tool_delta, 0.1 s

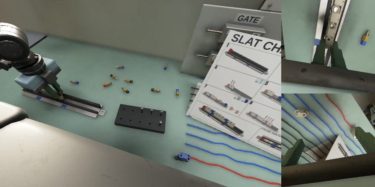R 613 280 -35, -1 100 1, -74 0 -67, 110. L -322 379 277, 0 100 -1, 31 0 95, 13. Base. Head 17 54. Camera 436, 0 81 58, 100 0 0

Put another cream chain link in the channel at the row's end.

R499500500500500500500 L502501503500500500510 E500499
